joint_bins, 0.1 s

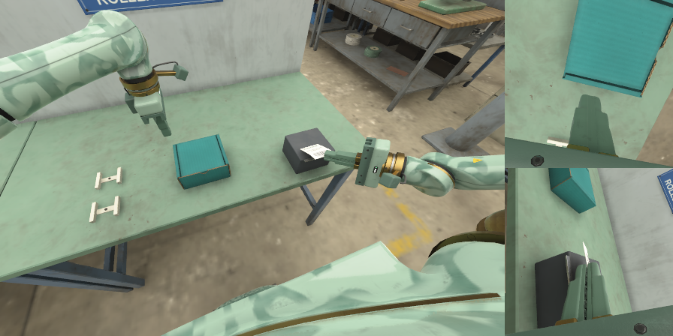R joints 50 102 -91 128 -118 -31 117, 379 -325 121, 73 62 -28, 35 1 94, 0. L joints 99 12 -89 66 126 -111 1, 580 64 157, 0 0 -100, -100 -1 0, 0. Torso joints 298. Base. Head -20 54. Camera 151 -25 503, 55 -20 -81, -34 -94 0

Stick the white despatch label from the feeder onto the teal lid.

135 121 129 135 157 142 94 1 127 128 128 129 127 129 128 0 128 128 128 128 128 128
